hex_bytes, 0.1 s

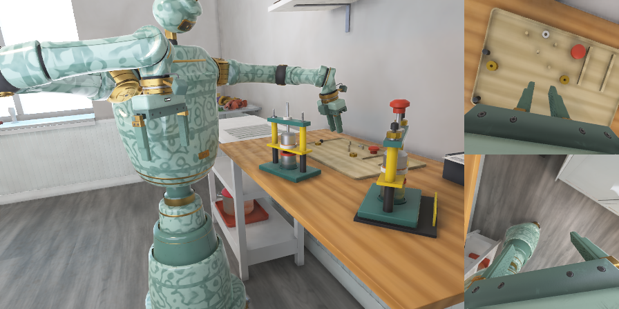R -159 161 642, 1 100 0, -55 0 -84, 110. L 390 258 1138, 26 96 10, 35 1 -94, 29. Base. Camera 1241, -2 28 96, 100 7 0

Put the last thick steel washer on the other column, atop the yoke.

8008008008008008000008E27E98C37F782380EBC2800800800
